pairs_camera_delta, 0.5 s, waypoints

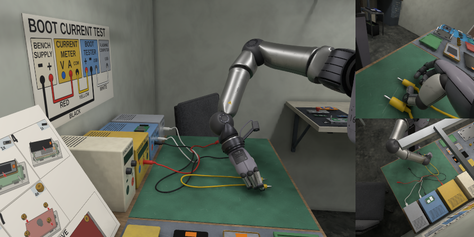R 221 183 735, 49 84 22, -1 26 -96, 11, tips 14 23 91, 14 57 91, 5 37 62, -8 33 55. Base. Camera 1200, -1 -96 -26

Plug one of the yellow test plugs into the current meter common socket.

position x=+1 y=+10 z=+3 rotation rx=+0.0 ry=+0.0 rz=+0.1 grip=+1 thumb thumb_x=+0 thumb_y=+0 thumb_z=-1 index index_x=+0 index_y=+0 index_z=+0 middle middle_x=-1 middle_y=+0 middle_z=+0 ring ring_x=+0 ring_y=+0 ring_z=+0 | base forward=+0 left=+0 turn_left=+0.0
